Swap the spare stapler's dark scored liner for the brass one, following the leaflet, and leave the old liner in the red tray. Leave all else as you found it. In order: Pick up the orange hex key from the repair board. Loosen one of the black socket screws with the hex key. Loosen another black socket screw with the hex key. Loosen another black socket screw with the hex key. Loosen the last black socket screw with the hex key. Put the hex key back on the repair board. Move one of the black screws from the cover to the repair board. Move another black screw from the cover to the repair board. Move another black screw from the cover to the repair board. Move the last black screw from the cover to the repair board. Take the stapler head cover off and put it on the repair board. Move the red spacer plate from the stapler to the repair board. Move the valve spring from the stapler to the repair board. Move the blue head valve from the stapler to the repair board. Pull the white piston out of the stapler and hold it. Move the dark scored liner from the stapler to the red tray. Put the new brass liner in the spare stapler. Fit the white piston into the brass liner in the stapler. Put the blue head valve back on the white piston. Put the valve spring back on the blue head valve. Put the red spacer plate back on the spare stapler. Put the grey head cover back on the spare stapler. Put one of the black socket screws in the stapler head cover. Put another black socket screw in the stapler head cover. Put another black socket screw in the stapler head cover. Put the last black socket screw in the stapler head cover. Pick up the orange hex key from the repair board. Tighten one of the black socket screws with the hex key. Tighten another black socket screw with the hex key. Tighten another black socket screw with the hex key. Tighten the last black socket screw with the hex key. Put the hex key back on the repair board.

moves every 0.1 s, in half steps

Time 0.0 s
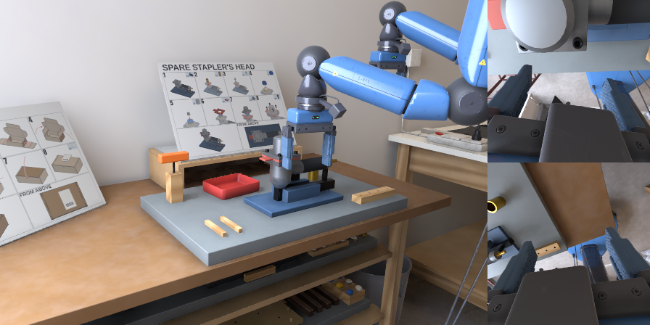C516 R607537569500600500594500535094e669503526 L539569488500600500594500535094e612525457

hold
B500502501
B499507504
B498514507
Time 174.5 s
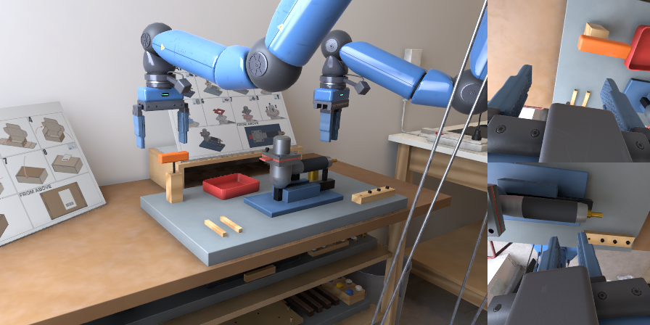C516 R555558517499600501562500578024e622522479 L455558492501600500584500555094e515509439

R410448485502480504500
R409454479502480502500
R407464474500480502500
R408476469498478500500
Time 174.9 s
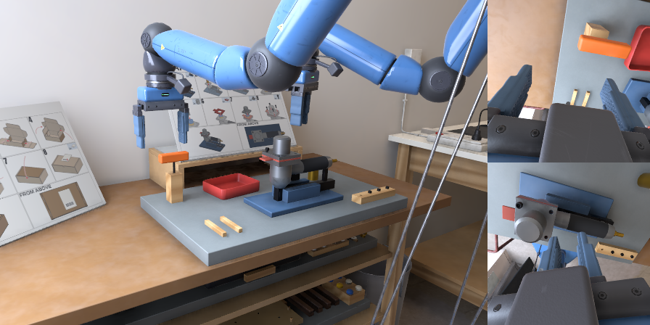C516 R534548512497600502549500587024e605516482 L455558492501600500584500555094e515509439

R418498466498480496500
R430520469497484494500
R451542477498484496500
R468556485500486500500
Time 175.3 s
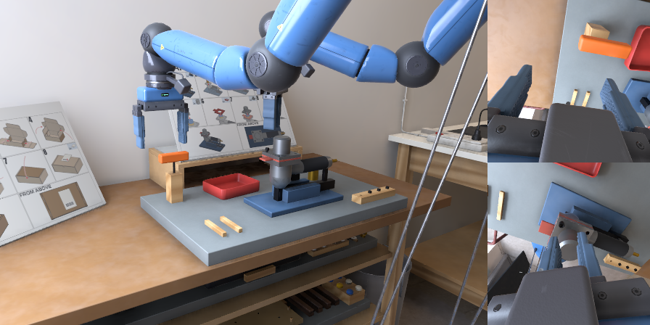C516 R518552506501600500537500593024e593509483 L455558492501600500584500555094e515509439

R485552492
R498536498500498502500
R502518500
hold
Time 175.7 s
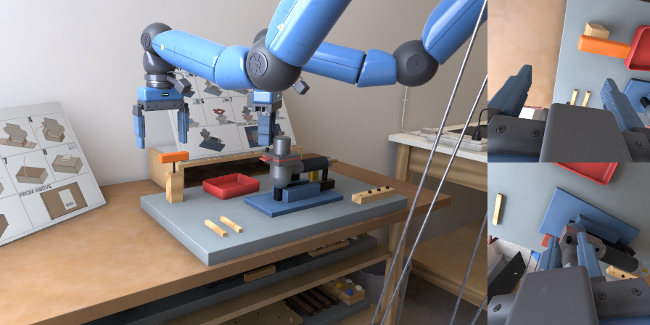C516 R516560505500600500533500594024e592509482 L455558492501600500584500555094e515509439

hold
hold
R500512500
R502522500500500500476
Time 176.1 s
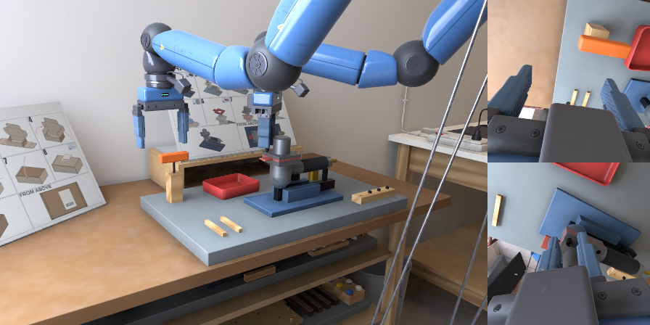C516 R516562505500600500533500594024e593509482 L455558492501600500584499555094e515509439

R502516500
hold
hold
hold
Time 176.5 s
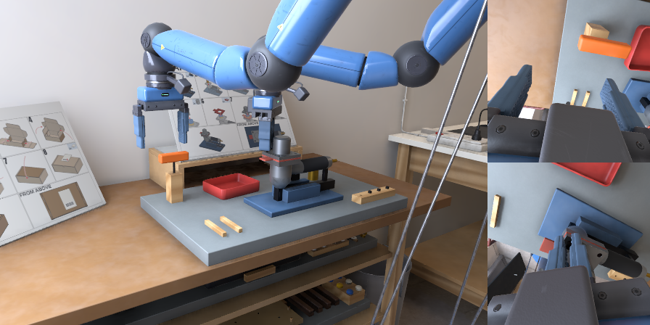C516 R516563505500600500533500594009e593509482 L455558492501600500584500555094e515509439

hold
hold
hold
R500498500500484500500
R500498500500470500500
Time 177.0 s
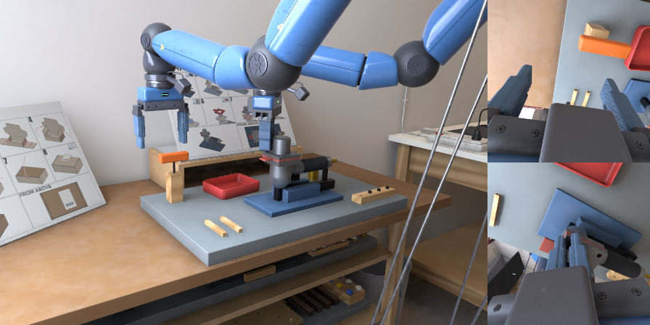C516 R516563505500600500529500596008e593509482 L455558492501600500584499555094e515509439

R500498498500464500500
R500496498500466500500
R500494500500480500500
R500488500
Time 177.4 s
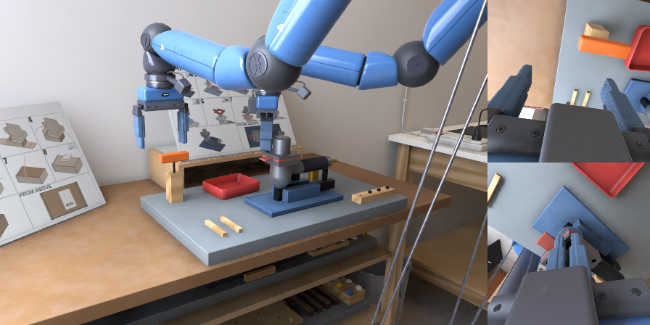C516 R516563504500600500507500600009e593509482 L455558492501600500584499555094e515509439

R500480500500506500500
R502468500500514500500
R504466500500512500500
R506458501500508500500
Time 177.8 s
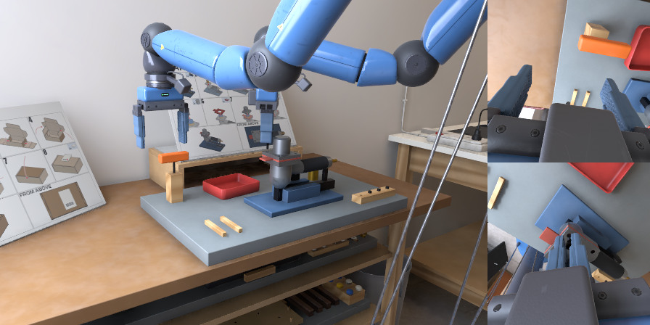C516 R516557504500600500513500599009e592509482 L455558492501600500584500555094e515509439

R518446502500512504500
R533440505503518508500
R555452508503522512500
R575472510503524512500
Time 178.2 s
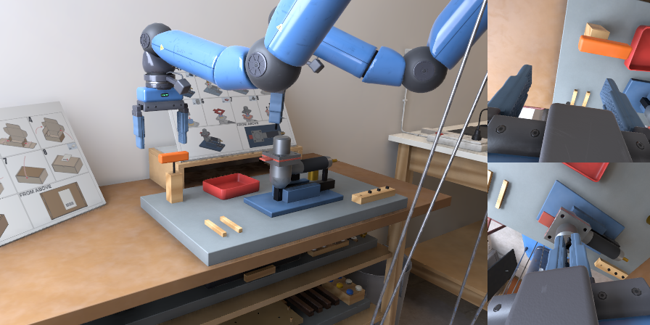C516 R523545506494600502526500597009e599513481 L455559492501600500584499555094e515509439

R590498511501526508500
R596518512498528502500
R596534510498530498500
R592544510498530496500
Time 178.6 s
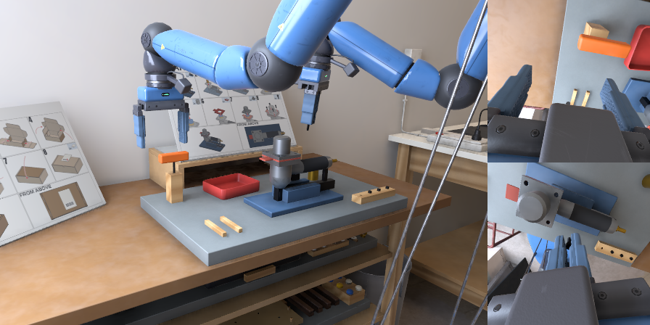C516 R544548508491600503546501589009e617521478 L455558492501600500584499555094e515509439

R588552511497528494500
R583558509495528492500
R581564507495528490500
R577570506495528490500
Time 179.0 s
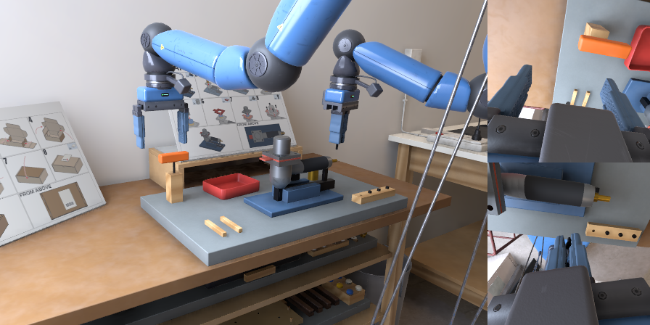C516 R563561510497600501564501576009e632524473 L455558492501600500584499555094e515509439

R569576507497528492500
R561580506500528496500
R549580505500528500500
R537578504500524500500
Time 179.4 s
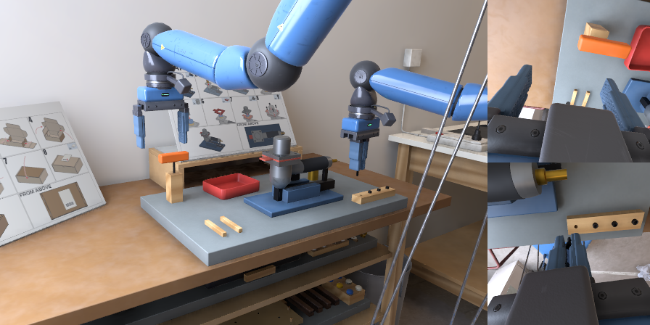C516 R577579512500600500580500560009e642525467 L455558492501600500584499555094e515509439

R520562502500514500500
R508540501
R502518500
hold
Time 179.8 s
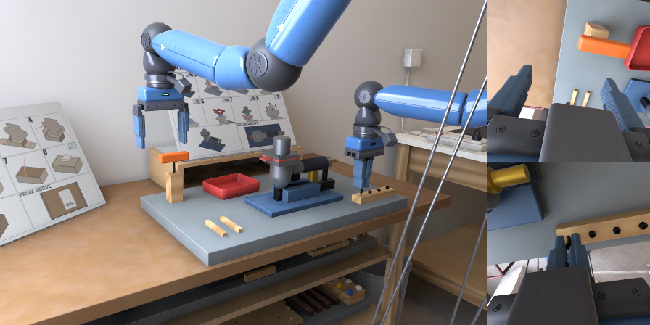C516 R579589512500600500583500555009e644525466 L455558492501600500584500555094e515509439

R500500498
hold
hold
R500502498
R500504498
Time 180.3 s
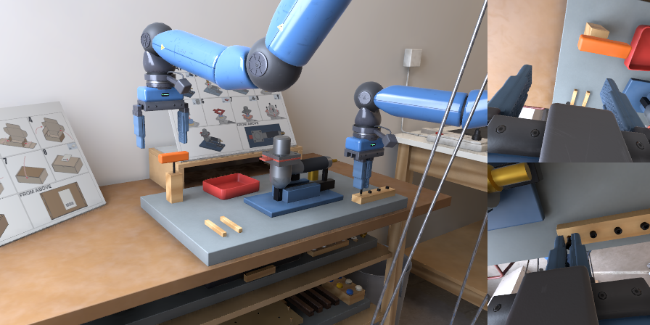C516 R579589512500600500583500555009e644525466 L455558492501600500584500555094e515509439

R500506498
R500508500
R500510500
R500510500
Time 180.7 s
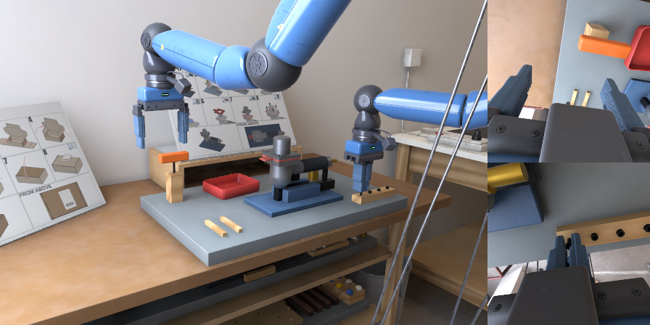C516 R579591512500600500583500555009e644525466 L455558492501600500584500555094e515509439

R500510500
R500510500
R500508500
R500506500
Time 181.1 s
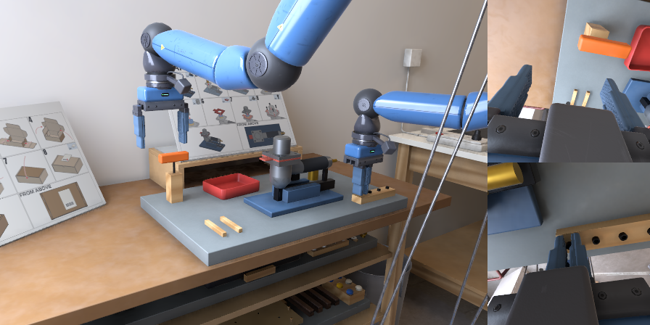C516 R579593512500600500583500555009e644525466 L455558492501600500584500555094e515509439

hold
hold
hold
R502500500500500500515
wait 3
